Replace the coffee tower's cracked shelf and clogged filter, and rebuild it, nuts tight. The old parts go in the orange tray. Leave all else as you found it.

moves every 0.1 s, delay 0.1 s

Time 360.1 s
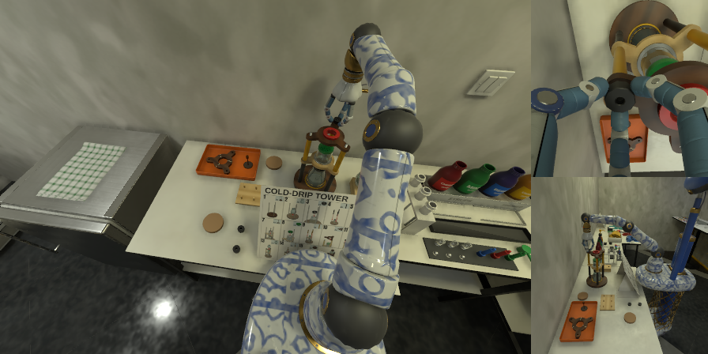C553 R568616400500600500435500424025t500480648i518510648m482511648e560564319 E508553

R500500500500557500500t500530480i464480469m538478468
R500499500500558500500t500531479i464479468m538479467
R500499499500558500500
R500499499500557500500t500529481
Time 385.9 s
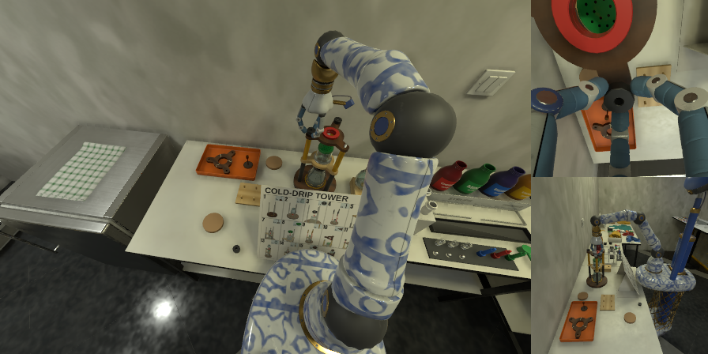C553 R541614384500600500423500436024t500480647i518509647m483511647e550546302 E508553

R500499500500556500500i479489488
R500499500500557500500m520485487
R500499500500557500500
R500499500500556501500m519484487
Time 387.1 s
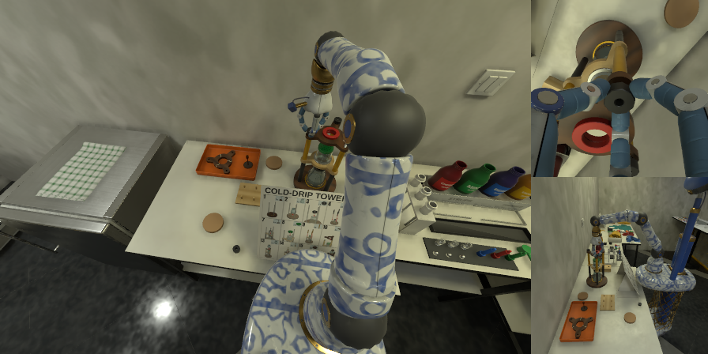C553 R541615384500600500520500598022t500482647i517510646m484510646e540545302 E508553

R501499499500557500500
R500500499500557500500
R500500499500557500500
R500499499500557500500
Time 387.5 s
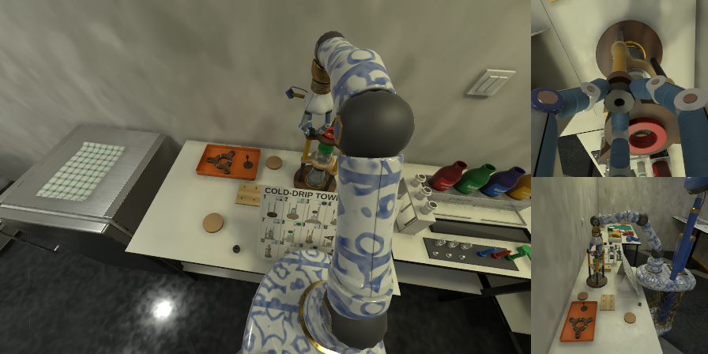C553 R541615384500600500585500552022t500482647i516510646m484510646e537545302 E508553

R500500499500556500500e488502501
R500500499500556500500m518483487
R500500499500556500500
R500500499500557500500
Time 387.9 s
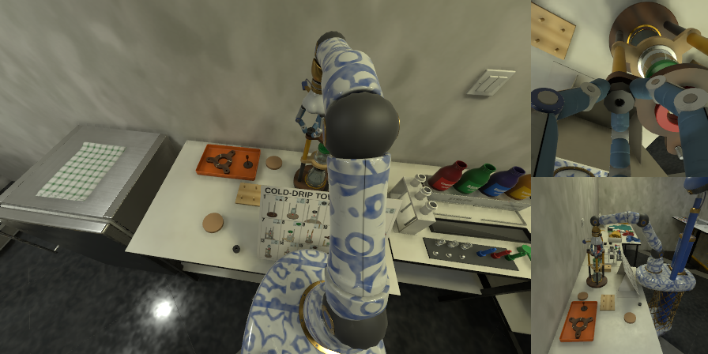C553 R541615384500600500596500473021t500482647i516510646m484510646e533546302 E508553

R500500499500557500500
R500500499499556500500
R500500499499556500500
R499500500500542500500
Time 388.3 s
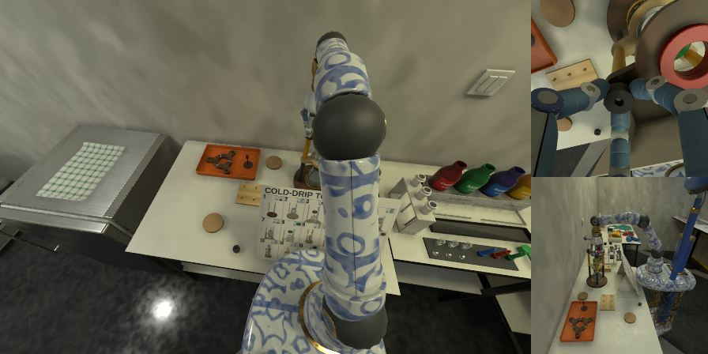C553 R541615384500600500554500416021t500482647i516510646m484510646e529547303 E508553

R499500500500521500500
Ri481489488m518482487
hold
Rt500517491i482489489m519484487
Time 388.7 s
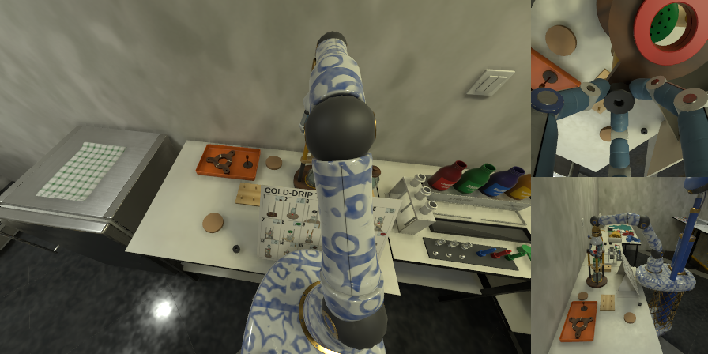C553 R541615384500600500508500400021t500482647i516510646m483510646e527548303 E508553

R499500500500499500500t500509497i491495496m509492495
R499500500500498500500t500501500i500500501m500501500
R499500500500484500500t500499500i501501500m499501500
R500500500500462500500t500499500i501501500m499501500
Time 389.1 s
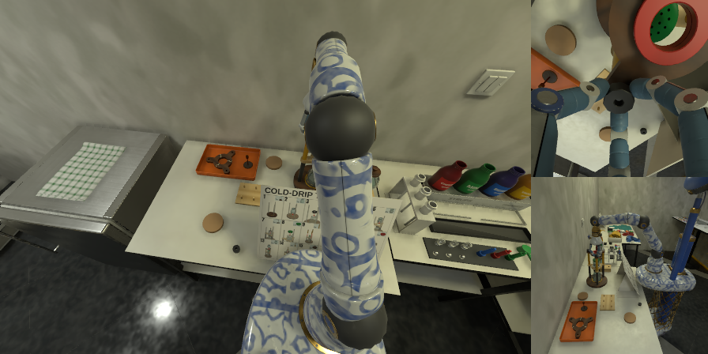C553 R541615384500600500509500400023t500481647i517510646m483510647e527548303 E508553

R500500499500448500500t500498499i501501499m498501500
R500499499501444500500t500497499i503501499m497502499
R500499499501443500500t500495499i505502500m496502500
R500500500500444500500
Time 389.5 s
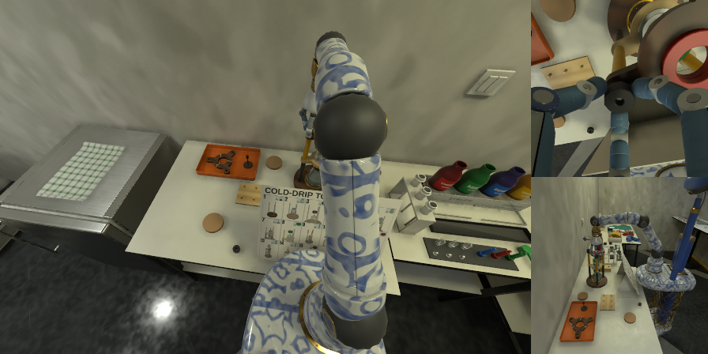C553 R541615384500600500568500427028t500478647i519512646m481511647e530546302 E508553

R500500501500444500500
R500500500500444500500
R501499499500444500500
R501499500500444500500
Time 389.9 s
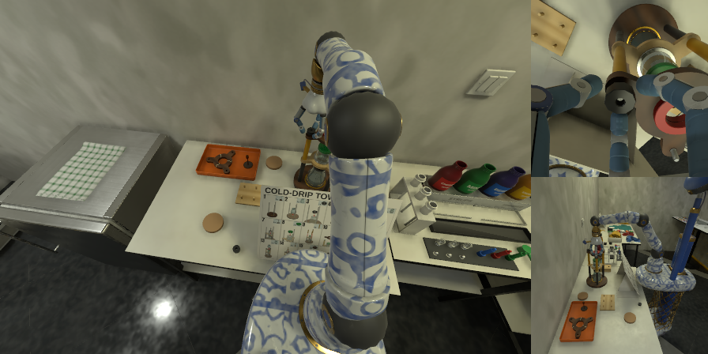C553 R541615384500600500600500500036t500474646i523513646m478513647e534546302 E508553

R500500501500444500500t500501500
R500500500500444500500
R500500500500444500500
R500499500500444500500
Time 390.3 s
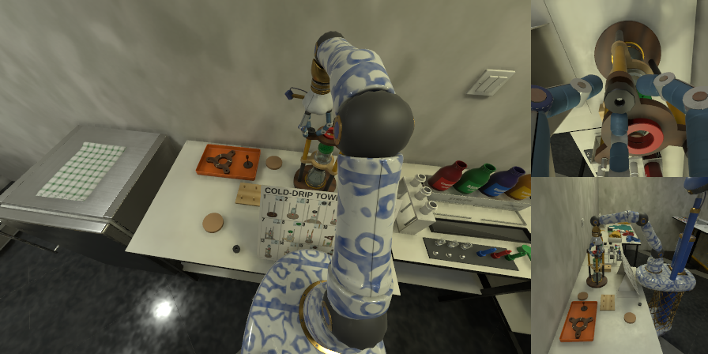C553 R541615384501600500569500573036t500474646i523513646m478513647e538545302 E508553

R500499500500444500500
R500500499500444500500
R500500499500445500500
R500500500500444500500
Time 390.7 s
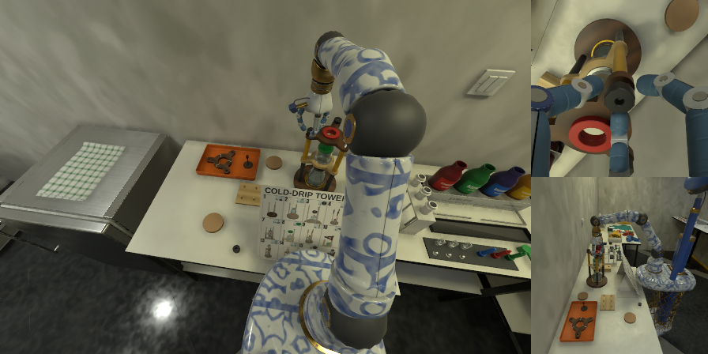C553 R541615384500600500494500600036t500474646i523513646m478513647e541545302 E508553

R500499500500444500500
R500500500500444500500
R500500500500444500500
R500500500500444500500
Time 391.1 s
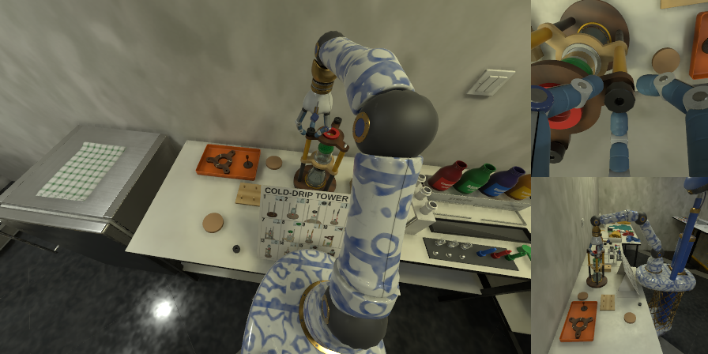C553 R541615384500600500423500564036t500474646i523513646m478513647e545545302 E508553

R500499500500443499500
R500500500500444499500
R500500500500444500500
R501500500500444500500m501500500
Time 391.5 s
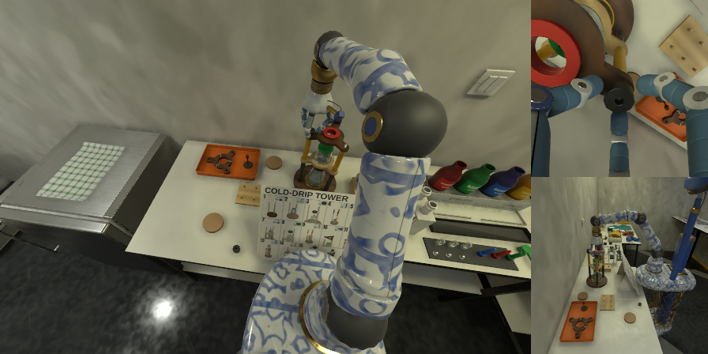C553 R541615384500600500401500487036t500474646i523513646m478513647e548545302 E508553

R500500500500444500500t500504500i496498500m505498500
R500500500500444500500
R500499500500459500500t500504500i496498500m504497500
R500499500500481500500t500504500i496498500m504497500
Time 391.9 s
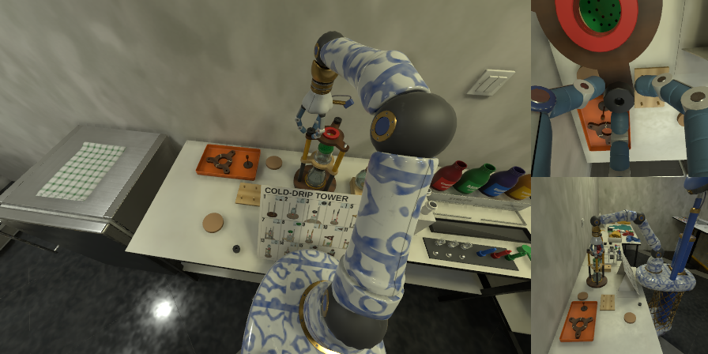C553 R541615384500600500442500419030t500477646i520512646m481511647e552546303 E508553

R500500499500509500500t500504500i496498500m505497500
R500500500500536500500t500499500i496497500m501500500
R500500500500552500500t500504498i495497498m506496497
R500500500500556500500t500511495i487493493m514490492
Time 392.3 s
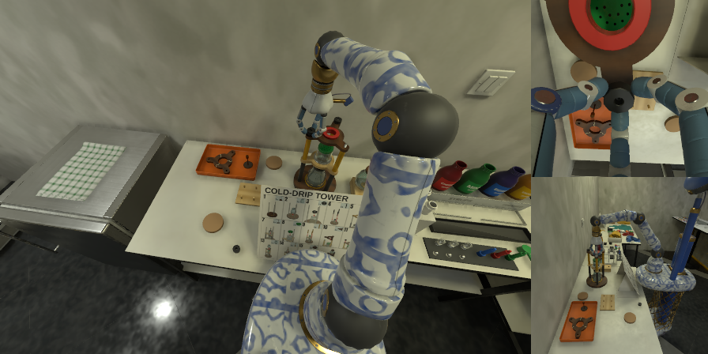C553 R541615384500600500437500423025t500479647i518510647m483511648e551546303 E508553

R500500500500556500500t500517492i480490488m520485487
R501500500500557500500t500517492i479490488m520485486
R501500500500557500500
R501499500500556500500m519485487
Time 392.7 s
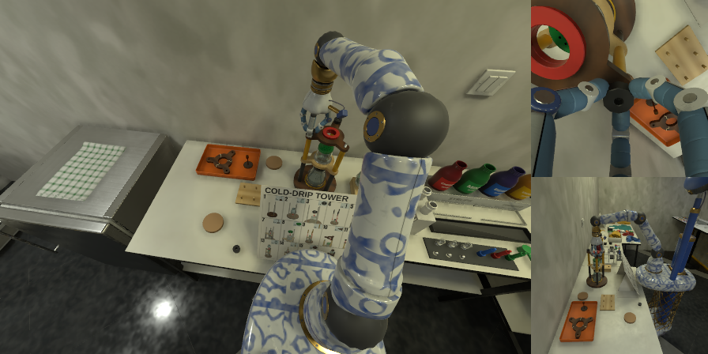C553 R541615384500600500400500494021t500481646i516509646m485510646e548545302 E508553

R501499500500556500500m519484487
R501499499500557500500
R501499499500557500500
R501499499500556501500
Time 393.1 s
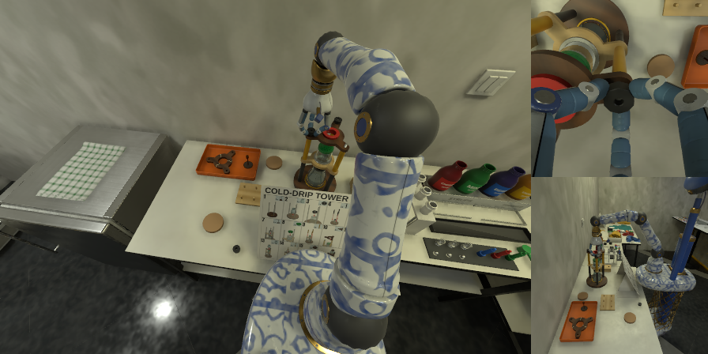C553 R541615384500600500428500569021t500481646i516509646m485511646e545545302 E508553

R501499499500556501500
R500500499500557500500i480491488m518483487
R500500499499557500500
R500500499499556500500
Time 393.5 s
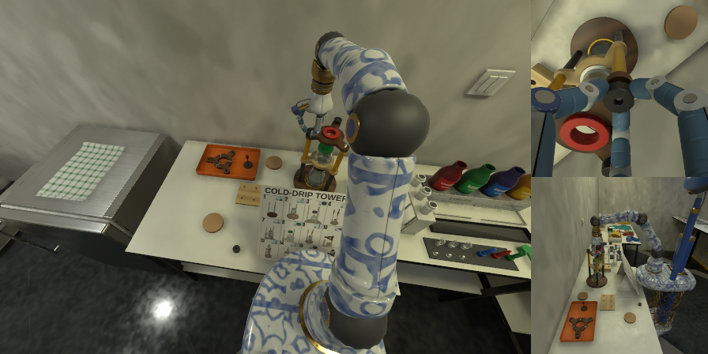C553 R541615384500600500501500600021t500481646i516509646m485510646e541545302 E508553

R500500499500556500500
R500499499500556500500
R500499499500557500500
R500500499500557500500m518482487e488501500
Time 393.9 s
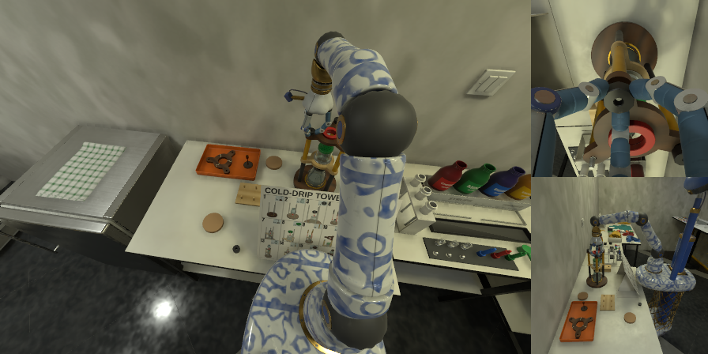C553 R541615384500600500574500568021t500481646i516510646m485510646e538545302 E508553

R500500499500557500500
R500500499500556500500
R499500499500557500500
R499500499500557500500
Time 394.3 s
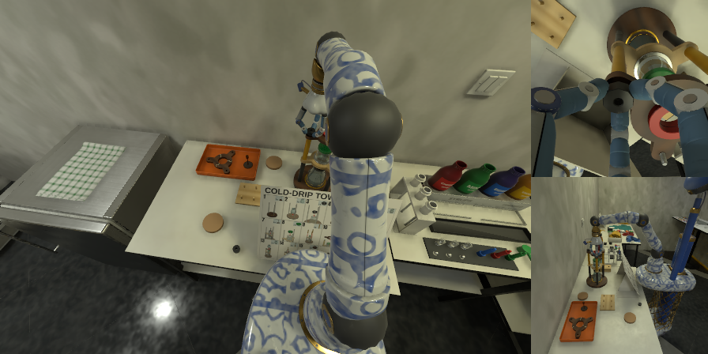C553 R541615384500600500600500492021t500481646i516509645m484509646e534546303 E508553

R499500499500556500500
R499500499500556500500
R499500500500557500500
R499500500499557500500
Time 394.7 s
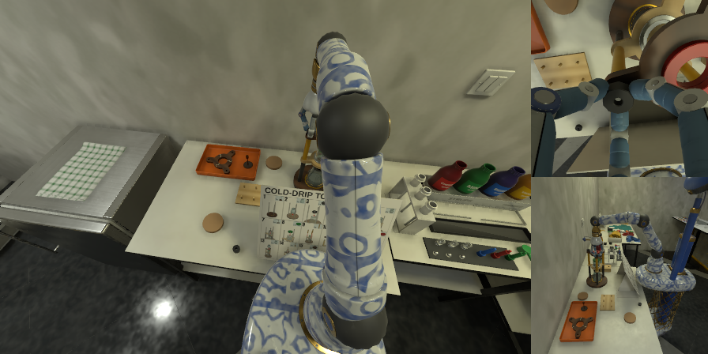C553 R541615384500600500569500428021t500481646i515510645m484509646e530546303 E508553

R499500500499542500500i482490489
R499500500500520500500
Rm518482486
hold
